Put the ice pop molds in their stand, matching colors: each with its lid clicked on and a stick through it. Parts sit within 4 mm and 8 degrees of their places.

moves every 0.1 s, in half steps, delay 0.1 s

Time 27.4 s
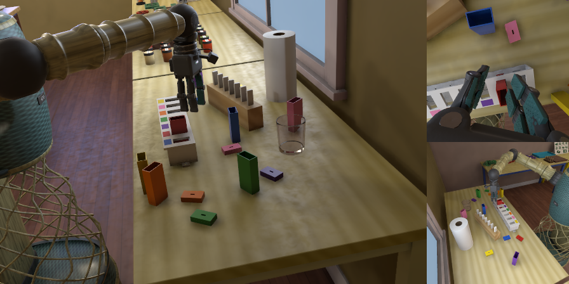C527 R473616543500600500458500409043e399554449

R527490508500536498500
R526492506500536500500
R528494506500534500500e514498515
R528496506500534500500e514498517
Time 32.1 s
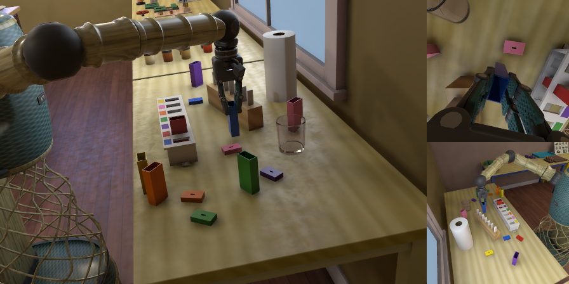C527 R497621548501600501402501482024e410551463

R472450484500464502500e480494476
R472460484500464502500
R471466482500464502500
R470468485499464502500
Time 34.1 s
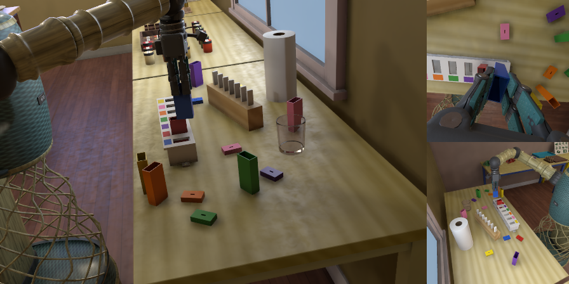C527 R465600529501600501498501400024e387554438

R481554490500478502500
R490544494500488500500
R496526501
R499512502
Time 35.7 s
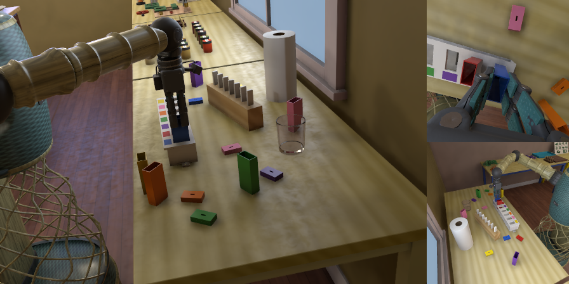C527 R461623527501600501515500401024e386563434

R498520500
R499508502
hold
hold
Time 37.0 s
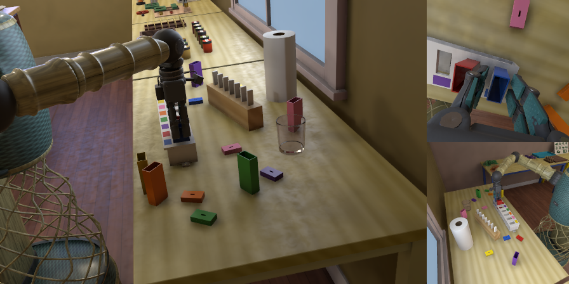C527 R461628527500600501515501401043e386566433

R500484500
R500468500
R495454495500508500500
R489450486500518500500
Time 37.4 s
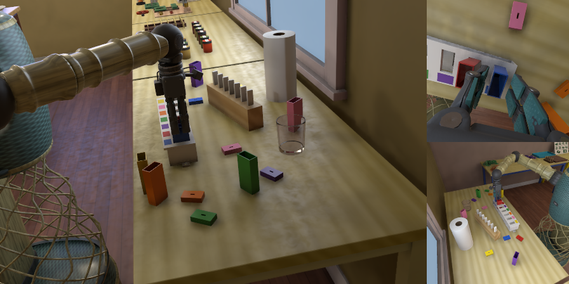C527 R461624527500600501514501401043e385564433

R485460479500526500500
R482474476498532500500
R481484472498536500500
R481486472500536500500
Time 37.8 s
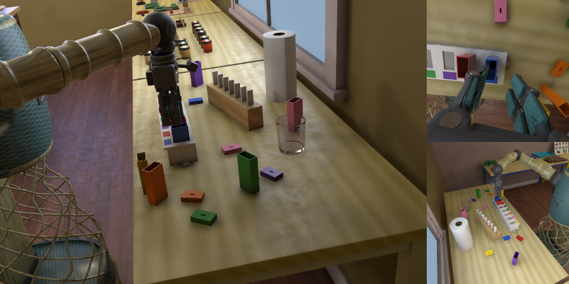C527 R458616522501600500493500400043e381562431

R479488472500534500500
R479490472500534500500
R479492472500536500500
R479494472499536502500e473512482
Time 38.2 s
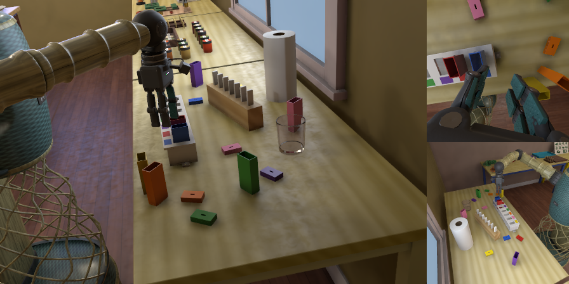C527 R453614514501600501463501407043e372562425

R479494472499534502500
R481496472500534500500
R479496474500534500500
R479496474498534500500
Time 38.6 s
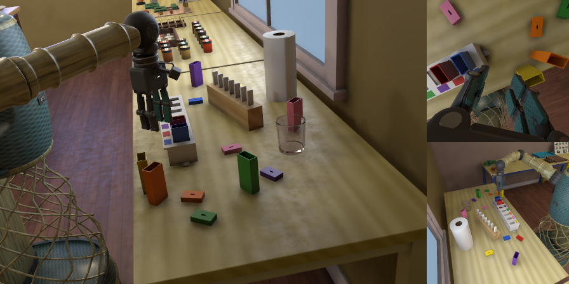C527 R449613509501600500442501418043e367564422

R481498472498534500500
R481498472500534500500
R479498472500534500500
R479500472500536500500
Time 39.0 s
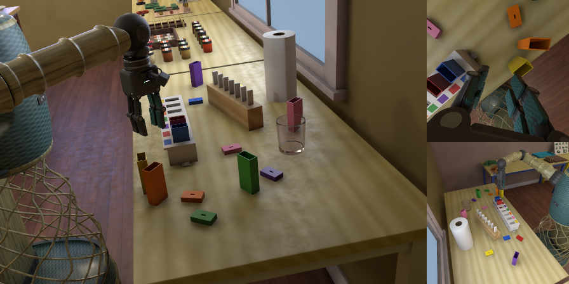C527 R444612502501600500423500436043e360566419

R479504474500536500500
R481504474500534500500
R481506472498534500500
R479508472498534500500
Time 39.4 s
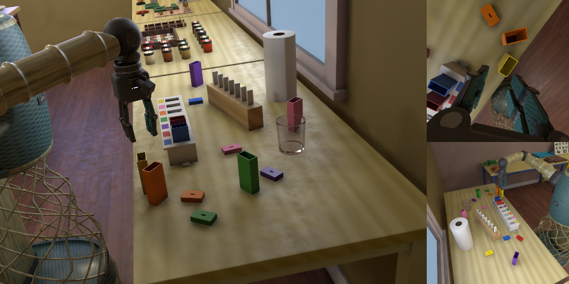C527 R440613496501600500409501459043e353569415

R479516474500534500500
R482522476500530502500
R489524486500518502500
R497518497500508500500
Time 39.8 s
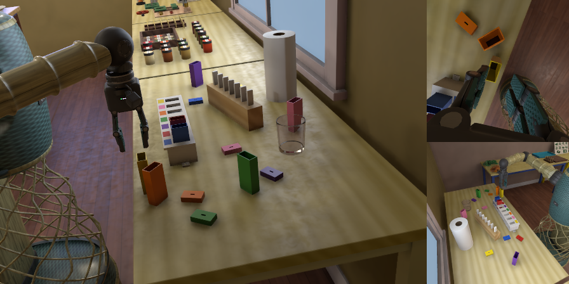C527 R436617490500600500402500482043e346573412

R500510500
hold
hold
hold
R506502501500498500500
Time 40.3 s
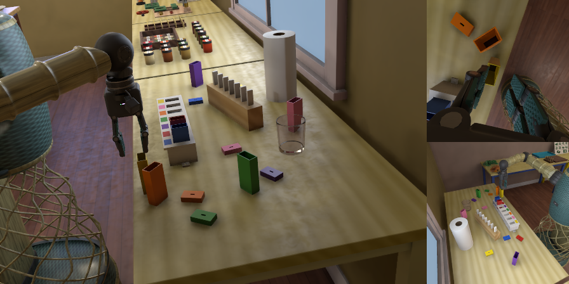C527 R436619490500600500401500484043e345574412

R514504499
R518506498500498498500
R516506498500498498500
R508508500
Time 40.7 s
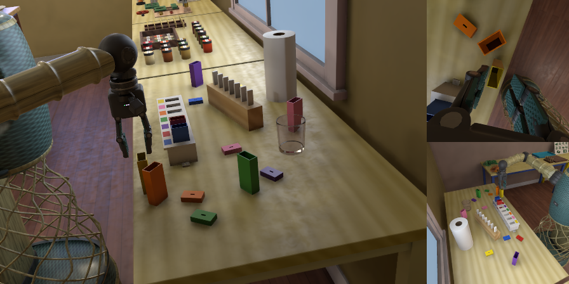C527 R438620489500600500402500483043e346573412

R502514501
R500526502
R498536500
R498534500
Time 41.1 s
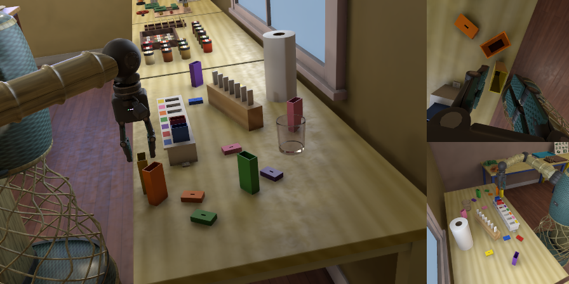C527 R439625489501600500402501482043e347575412

R500522502
R500510502
hold
hold
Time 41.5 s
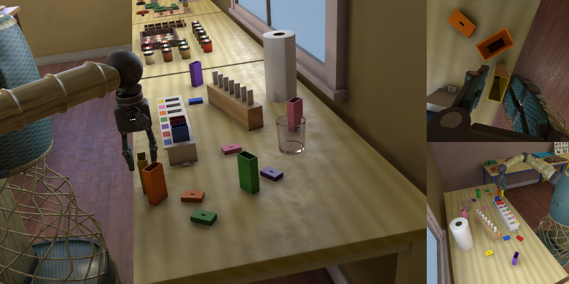C527 R439630489501600500402501482043e347575412

R500498500500498500478
hold
R500498502500500500500
hold
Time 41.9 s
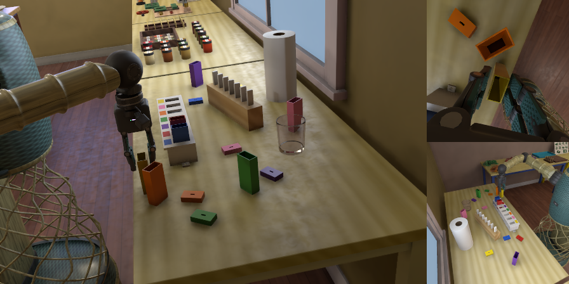C527 R439630489501600500402501481025e347575412

hold
R498500500500500500495
hold
hold
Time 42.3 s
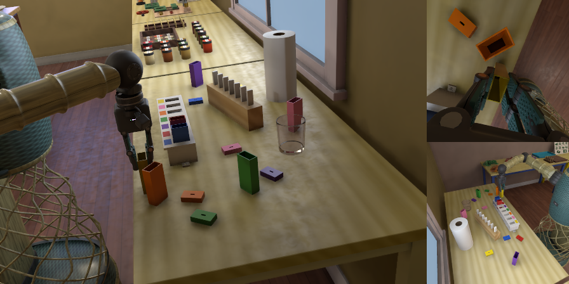C527 R439630489501600500402501482024e347575412

hold
R501482504
R502464508500498500500e507494503
R502442526500490500500e520486508
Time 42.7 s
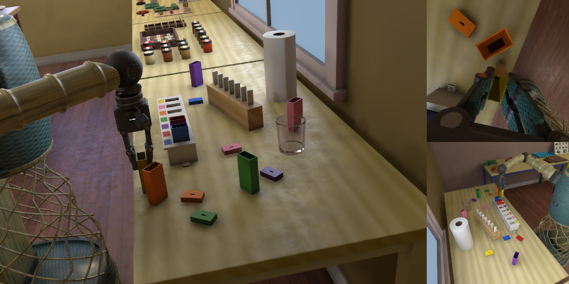C527 R440627489501600500402501481024e347575413

R504428550500482500500
R505428573500474500500
R506438587500470500500
R506450595500466500500
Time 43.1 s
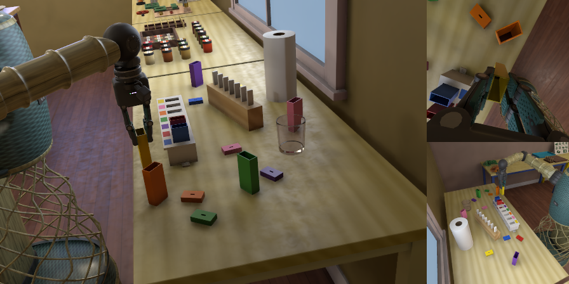C527 R440614499501600501405501469024e354569416

R507458599500464500500
R509462599500464500500
R509466599500464500500
R507474597500464502500e570468551
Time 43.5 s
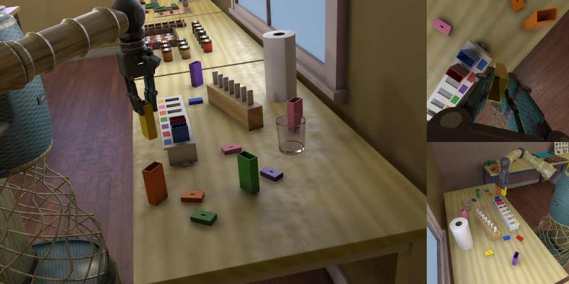C527 R442603523501600500418501442024e373555428

R507478599502464500500
R507480599502464500500
R507482597500464500500
R507486599500464500500
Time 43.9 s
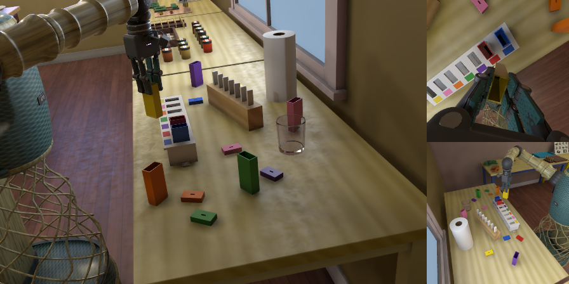C527 R444598545501600500437500422024e388547441

R507488599502464500500
R507490597502464500500e561486568
R507494597502464500500
R509498599502464500500
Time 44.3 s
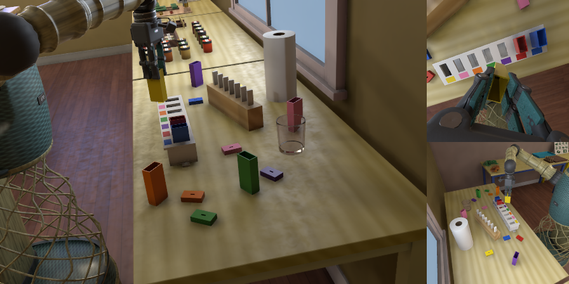C527 R445596564501600500458500409024e399544453

R509502599500464500500
R507506597500464500500
R507512597502464500500
R507522597502464500500
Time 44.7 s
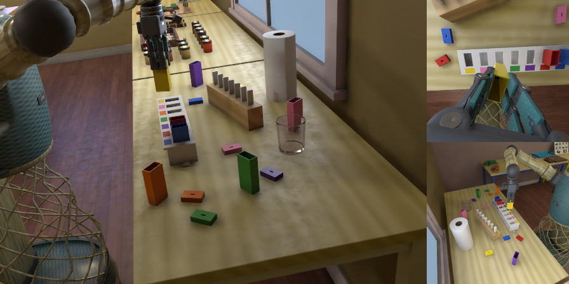C527 R447596585500600500485500401024e411541471

R506532595501464498500e550516581
R506546577501472498500e544528564
R504556552502480500500
R502546524502490500500
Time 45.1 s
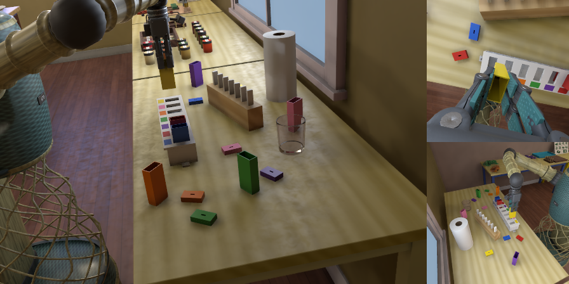C527 R448603605501600500511500401024e422544488

R499528506
R498512500
R500502502
hold
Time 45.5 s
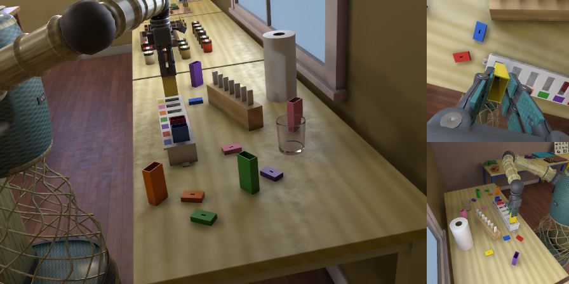C527 R448611609501600501515501401024e425548491

R500500500
hold
hold
R500500498
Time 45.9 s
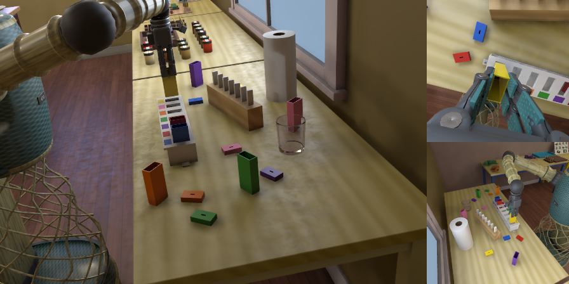C527 R448611609501600501515501401024e425548491

hold
hold
hold
R498510500
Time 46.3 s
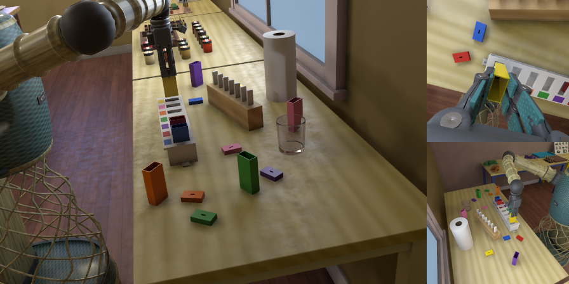C527 R448611609501600501515501401024e425548490

R498518500
R498520500
R498522500
R498532500500498500500
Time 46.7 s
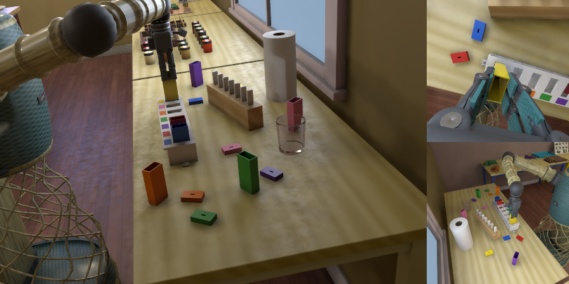C527 R448614609501600501515501401024e425549490

R500542500
R500548500
R500548500
R500536500
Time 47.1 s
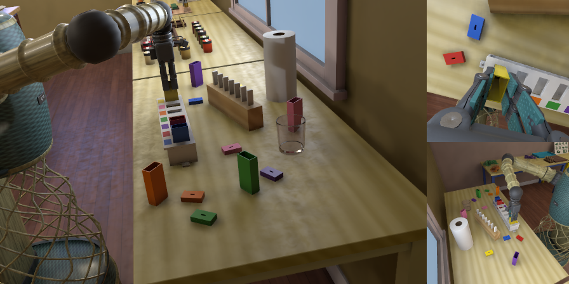C527 R448624609501600501516501401024e426553490

R498522500
hold
R500502500
hold
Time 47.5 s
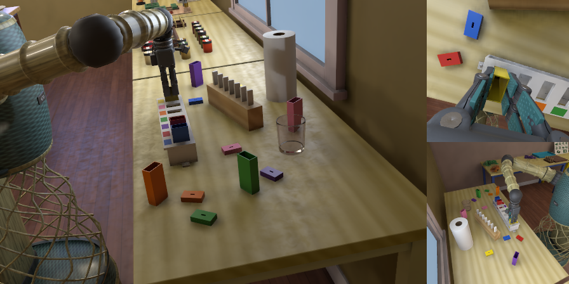C527 R448628609501600501516501401024e427555491

R500502500
R500502500500500500519
hold
hold
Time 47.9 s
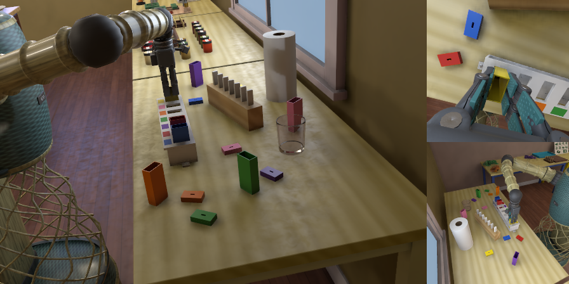C527 R448628608500600501516501401027e427555491

hold
hold
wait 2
R500484500
R500466502
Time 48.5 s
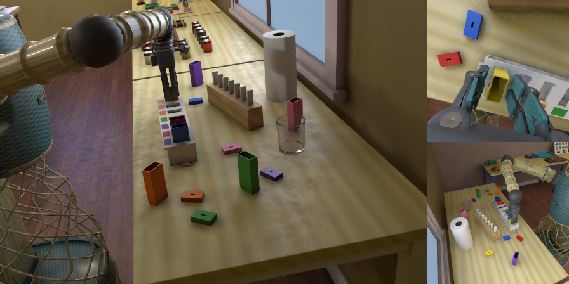C527 R448628608500600501516501401043e427555490

R499444504
R501432512500498500500e494474510
R512438542498488500500
R520460577498478500500
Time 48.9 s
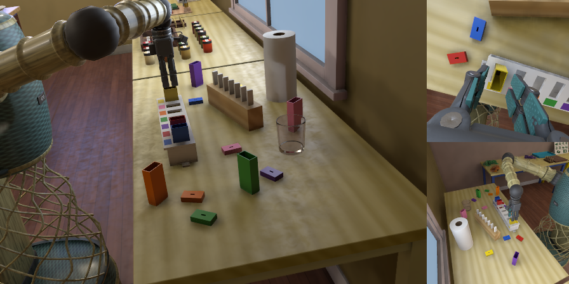C527 R448617610501600501516501401043e426551491

R525478597500474500500
R525486599500474500500
R525490597500474500500
R525496599500472500500
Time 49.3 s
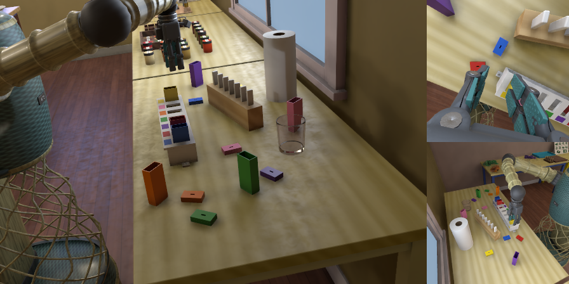C527 R453610628500600501534501406043e431549510

R526502601500472498500
R526504601501472498500
R526506601501472498500
R525508599500474498500
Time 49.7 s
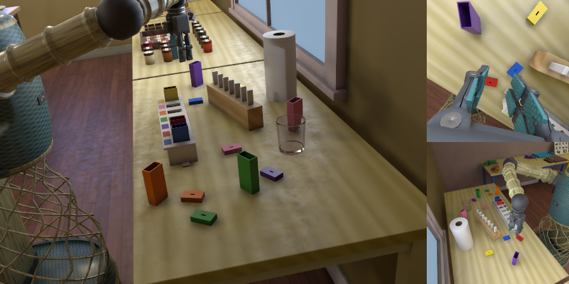C527 R459610650499600500553500415043e434551533

R525514599500474500500
R525518597502474500500
R521526581501476498500
R517532564501482498500
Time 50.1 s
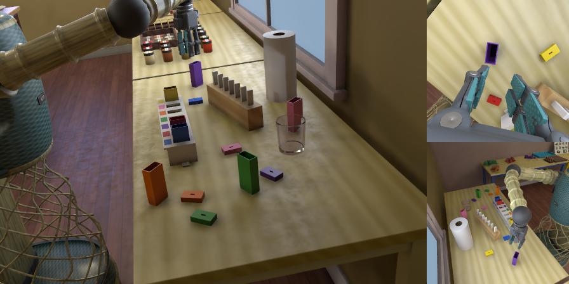C527 R465613674499600500571501429043e434557561

R511528537501490498500
R505520511
R502510500
R500504500
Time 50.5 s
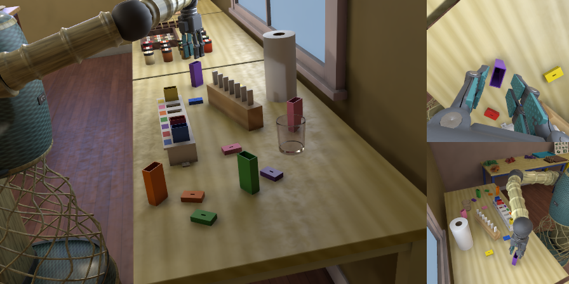C527 R467618681499600500575500434043e434561566

hold
R500500500
R500502498
R500514500502498500500
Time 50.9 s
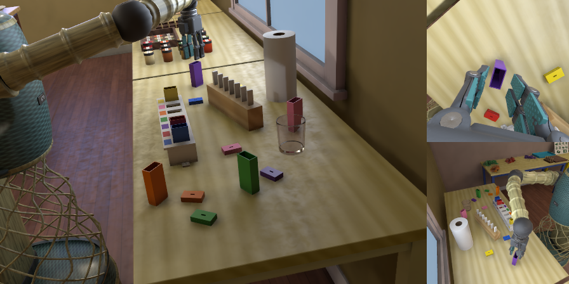C527 R467619681500600500575500434043e434561566

R499528502502496500500
R498538500
R500540500
R500534500
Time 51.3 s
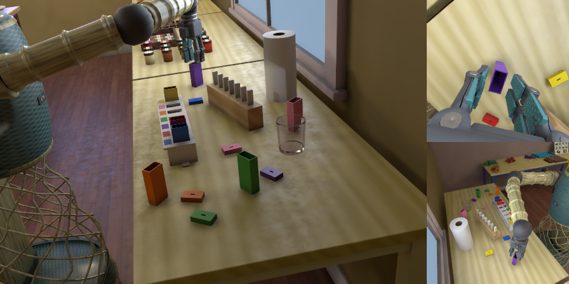C527 R467625681500600501576501435043e435565565

R500522500
R500510500
hold
hold
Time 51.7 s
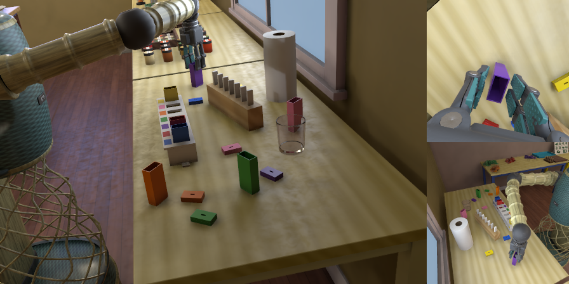C527 R467630681500600501576501435043e435566565

R500500500500500500478
hold
hold
hold
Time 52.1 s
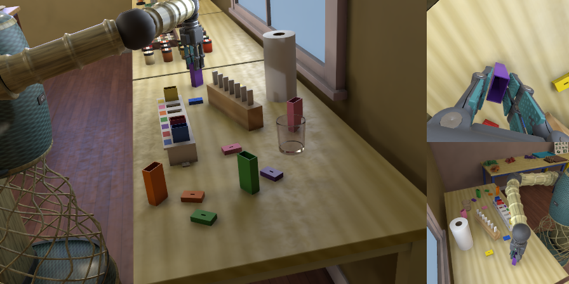C527 R467630681500600501576501435024e435566565

hold
hold
R500498500500500500495
hold
hold
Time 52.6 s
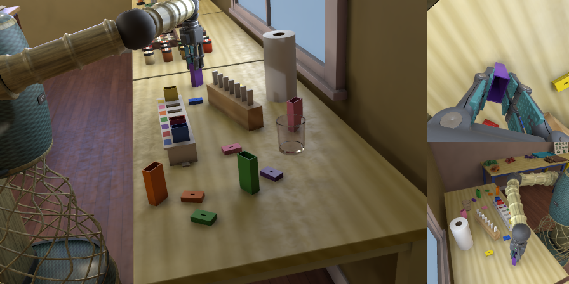C527 R467630681500600501576501435024e435566565

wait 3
R500484498
R499464494
R496442474500504500500
R494428450500508500500
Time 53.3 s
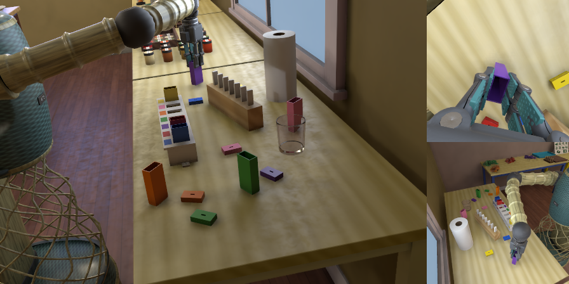C527 R467624680500600501576501435024e435562562

R493430428500512500500
R493440411500514500500
R492452405499516502500
R491458401499516502500
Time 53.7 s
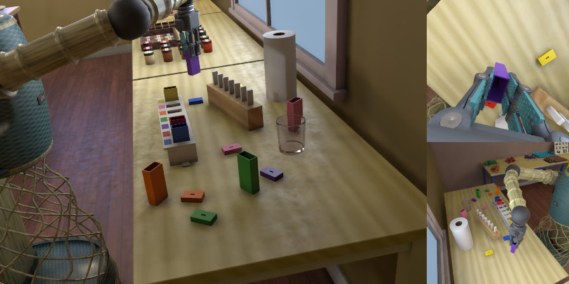C527 R465610663501600502569500428024e435553544

R492466397499516502500
R494468395499516502500
R492474395499516502500
R492478395498518500500
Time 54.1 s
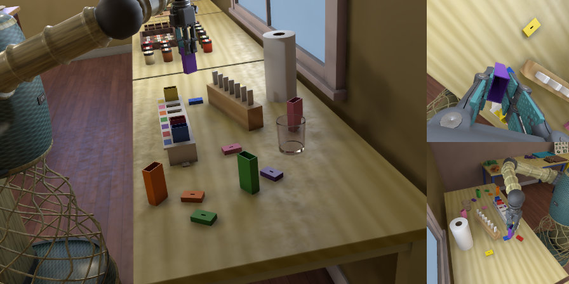C527 R464602641501600501560501420024e433548521

R491480393498518500500
R491480393499516502500
R491486393499516502500
R491488393499518502500
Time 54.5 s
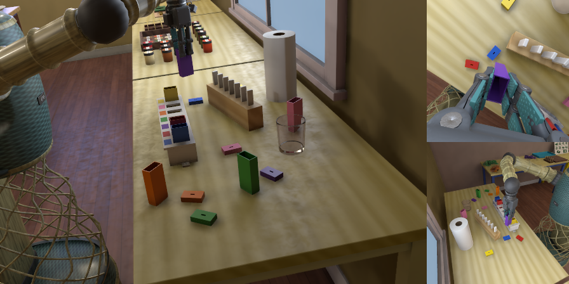C527 R462598617501600501549501413024e427546499

R491492393500518500500e464506402
R491494391500518500500e462512402
R493500391499518502500
R493502393499518502500
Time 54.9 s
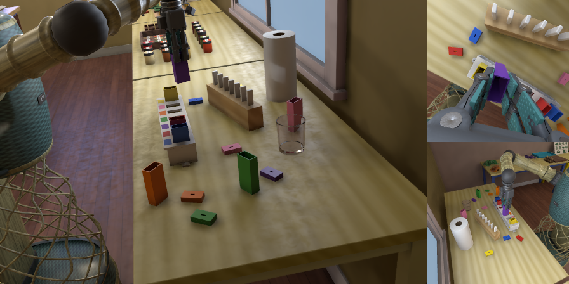C527 R460596597501600502539501408024e421547482

R491508393499516502500
R489512394498516500500
R492522395498518500500
R492532403500516500500
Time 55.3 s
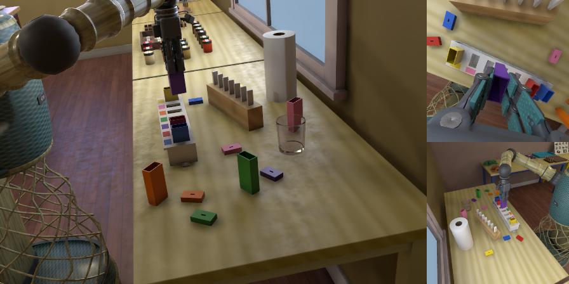C527 R458598570501600501525501403024e407551458

R494546423500512500500
R495554446498508500500e476536458
R498546474
R498528492500502500500
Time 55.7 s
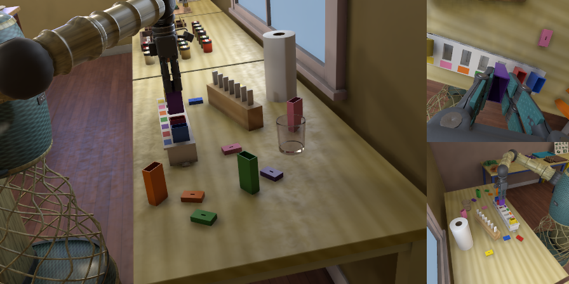C527 R457609554501600501516501401024e400558448

R498510500
R499500502500500500500
hold
hold
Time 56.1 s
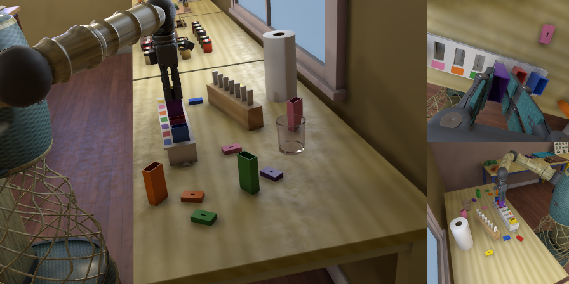C527 R456611554501600501516501401024e400558448

R500500500
hold
R500504502
R500512502
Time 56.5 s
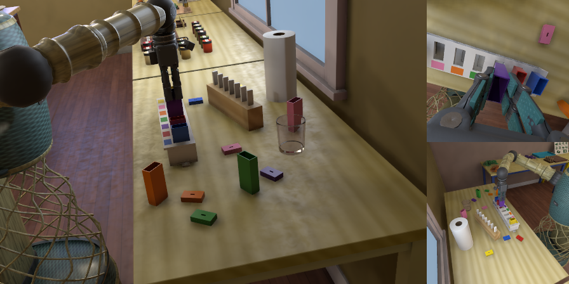C527 R457611554501600501516501401024e400558448

R500518502
R500518500
R500524500500502500500
R498536500
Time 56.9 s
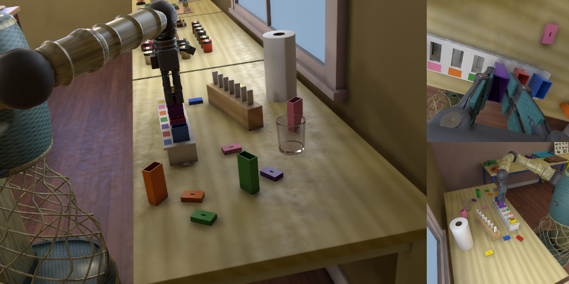C527 R457615554501600501516501401024e401560448

R499548502
R500552502
R500542500
R500528500
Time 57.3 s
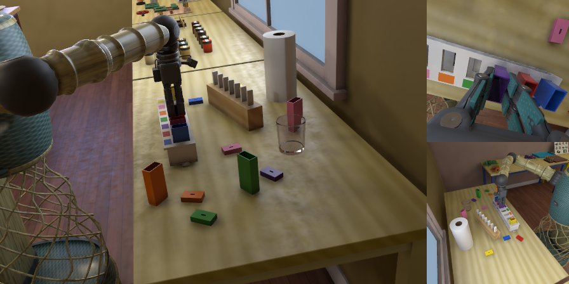C527 R457626554500600501515501401024e402563447

R498514500
hold
hold
hold
R500502502500500500519
